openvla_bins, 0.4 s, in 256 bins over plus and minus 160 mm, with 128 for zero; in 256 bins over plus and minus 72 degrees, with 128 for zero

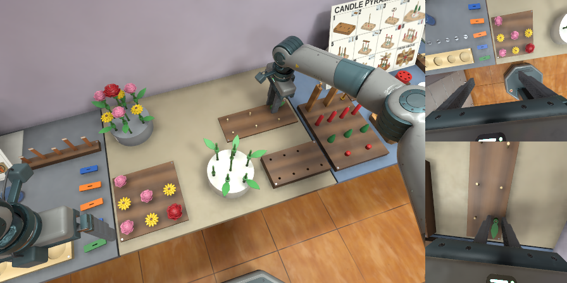R 226 -135 947, 3 48 88, -30 -83 46, 30. L -281 215 516, 3 48 87, 96 -27 12, 128. Base. Camera 793, -2 -48 -88

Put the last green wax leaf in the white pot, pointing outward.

127 127 127 128 128 128 18 128 128 128 128 128 128 255 128 128 128
